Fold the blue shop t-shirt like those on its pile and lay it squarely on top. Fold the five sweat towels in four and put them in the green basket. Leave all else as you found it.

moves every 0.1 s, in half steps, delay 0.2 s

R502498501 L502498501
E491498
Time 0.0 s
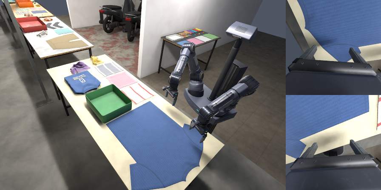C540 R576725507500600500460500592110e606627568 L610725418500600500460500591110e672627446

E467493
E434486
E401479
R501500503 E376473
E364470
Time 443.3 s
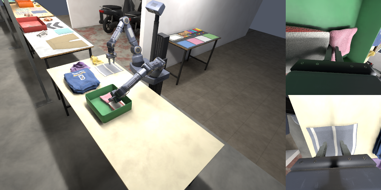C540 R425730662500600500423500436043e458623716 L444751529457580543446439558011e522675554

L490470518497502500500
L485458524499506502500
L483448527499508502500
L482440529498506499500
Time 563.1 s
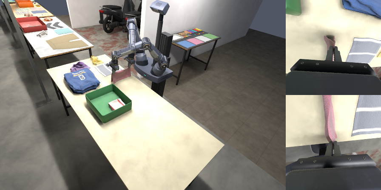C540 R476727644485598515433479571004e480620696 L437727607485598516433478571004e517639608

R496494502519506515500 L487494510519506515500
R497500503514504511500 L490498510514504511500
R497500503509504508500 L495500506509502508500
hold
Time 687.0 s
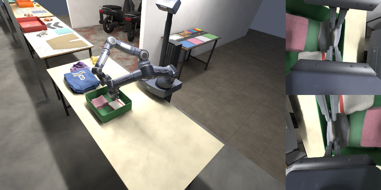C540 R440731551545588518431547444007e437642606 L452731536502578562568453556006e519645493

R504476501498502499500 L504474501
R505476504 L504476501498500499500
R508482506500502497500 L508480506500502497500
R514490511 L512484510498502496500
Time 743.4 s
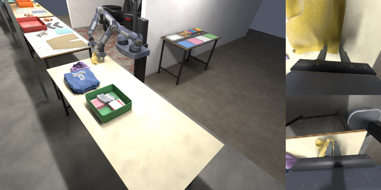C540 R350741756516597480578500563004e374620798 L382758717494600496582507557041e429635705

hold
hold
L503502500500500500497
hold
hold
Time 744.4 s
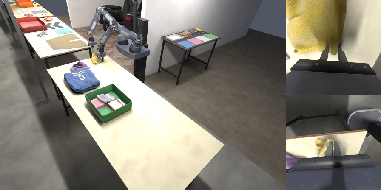C540 R350741756516597480578500563004e374620798 L382758717494600496582507557029e429635705

L506502499500500500496
hold
hold
hold
L504502501501500498496
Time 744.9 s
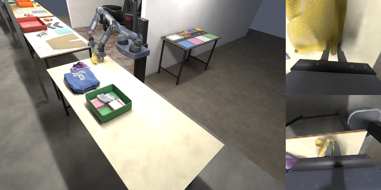C540 R350741756516597480578500563004e374620798 L382758717494600496582508557025e429635706

hold
hold
hold
L504504501500500500496
hold
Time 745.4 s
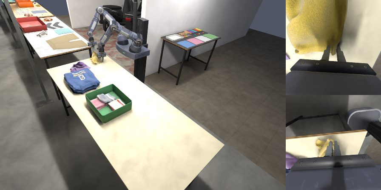C540 R350741756516597480578500563004e374620798 L382758717494600496582507557022e429635705

hold
hold
L504502501501500498496
hold
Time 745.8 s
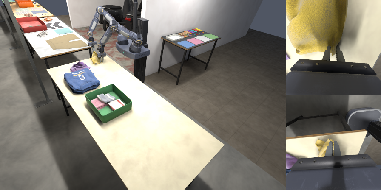C540 R350741756516597480578500563004e374620798 L382758717494600496582508557018e429635706

hold
L507504501
L507504501500500500496
hold
L504504501
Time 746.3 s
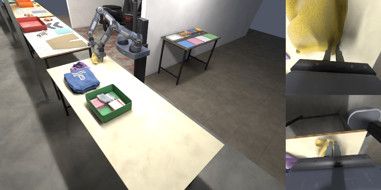C540 R350741756516597480578500563004e374620798 L382758717494600496582507557015e429635705

hold
L504504501501500498497
hold
hold
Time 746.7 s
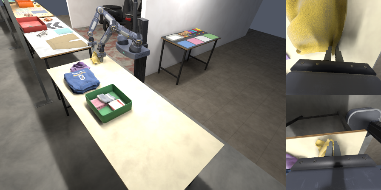C540 R351741756516597480578500563004e374620798 L382757717494600496582508557009e429635706

hold
L504504501500500500497
hold
hold
hold
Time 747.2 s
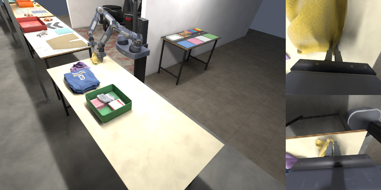C540 R350741756516597480578500563004e374620798 L382757717494600496582508557007e429635705

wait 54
R502492501498500499500 L506496499501498498500
R502484501497500498500 L507486498502498497500
R502470501494500495500 L507470498502496497500
R504458498492500494500 L507454495504496495500
R504450498492500494500 L506442492504494495500
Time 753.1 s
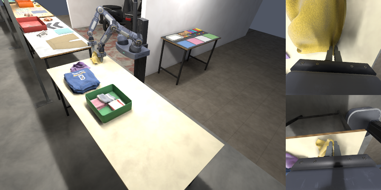C540 R350740756517596479578500563004e374619800 L383756717495600496581506558006e430635705

R504446495494500495500 L507436488504492495490
R504446488 L508434486504494495500
R505446481 L510434485504496495500
R505446478 L509432482
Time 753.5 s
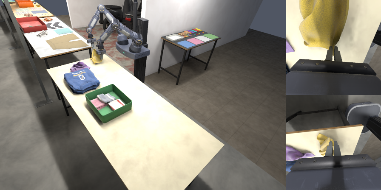C540 R351730756521594474578500563004e378615805 L383745715498600499579502561005e436628701

R504448475 L508434481
R505450474 L507436478
R506450469 L504436475
R506452467 L507436472
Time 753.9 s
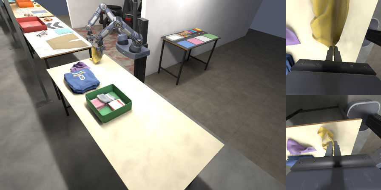C540 R351719751521594474578500563004e383611805 L385731712500600500578500563005e443621698

R506454467 L507436472
R506452467499500502500 L506438469
R506454467498500503500 L508440468
R506456464496500505500 L507442465499500502500
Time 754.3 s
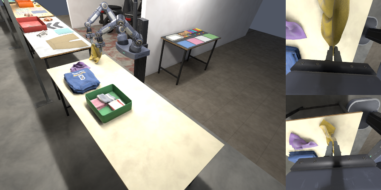C540 R352709745521594474578500563004e386608804 L386718706500600500578500562005e451616696

R507458462495500506500 L507444462498500503500
R507458459495500506500 L506448457496498505500
R505460458495500506500 L506448454495498506500
R505462458495500506500 L507452452494500508500
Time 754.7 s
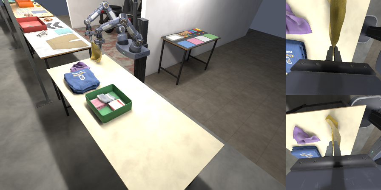C540 R353700737519594471578504563004e390606803 L387705699499600499578501562005e458612694

R505462455495500506500 L507454449494500508500
R506464454495500506500 L508456445495500506500
R506466454495500506500 L505458445495500506500
R506468457496500505500 L506460444493500505500
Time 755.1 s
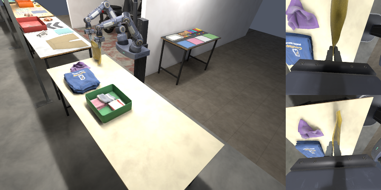C540 R353691728514594468577509563004e392605801 L388695688494600496578508563005e465608692

R506468454495500503500 L506462444492500507500
R506472457495500503500 L505466448495498506500
R506478464496500505500 L505472455496498505500
R504484475 L505480468496500505500
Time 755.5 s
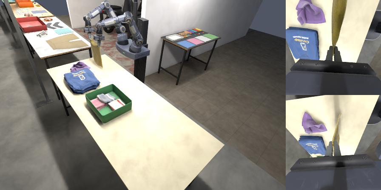C540 R354685718511593465577514562004e393604797 L389687676489599491577514562005e470607690

R502488484498500503500 L506488479
L503494492
R501498498 L501496498
hold
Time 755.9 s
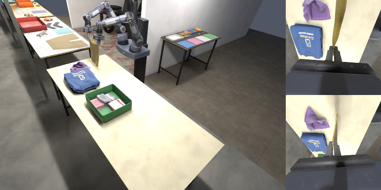C540 R355681711509593463576517562004e393605795 L390682669487599489577517562005e473606689

R502498501
hold
hold
hold
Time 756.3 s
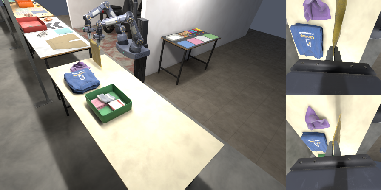C540 R355681711509592463576517562004e393605795 L390682668487599489577517562005e473607689

hold
R502500501 L502500501
R498504499 L497504498
R492508497 L492508494499500502500
